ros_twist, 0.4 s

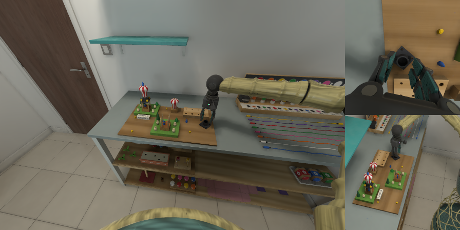R 713 -210 76, -1 0 -100, 38 93 0, 46. Camera 136 0 555, 78 1 -62, 1 -100 0

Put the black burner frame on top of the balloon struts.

twist: {linear: {x: 0.002, y: 0.003, z: -0.012}, angular: {x: 0.00, y: 0.00, z: 0.00}}
gripper: {position: 0.046}
